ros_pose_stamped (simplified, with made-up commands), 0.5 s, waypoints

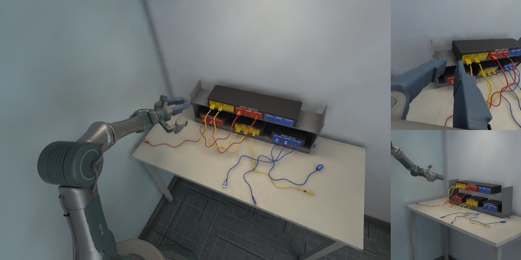R 743 33 260, 87 -39 -32, -45 -87 -17, 21. Base. Camera 125 -372 945, 54 34 -77, 38 -91 -13
pose: {position: {x: 0.7431, y: 0.0328, z: 0.2598}, orientation: {x: 0.775, y: -0.241, z: 0.580, w: 0.068}}
gripper: {position: 0.0207}
base: {forward: 0.0000, left: 0.0000, turn_left: 0.000}

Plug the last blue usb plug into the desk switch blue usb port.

pose: {position: {x: 0.6933, y: -0.0283, z: 0.2383}, orientation: {x: 0.720, y: -0.401, z: 0.545, w: 0.155}}
gripper: {position: 0.0247}
base: {forward: 0.0000, left: 0.0004, turn_left: 0.000}
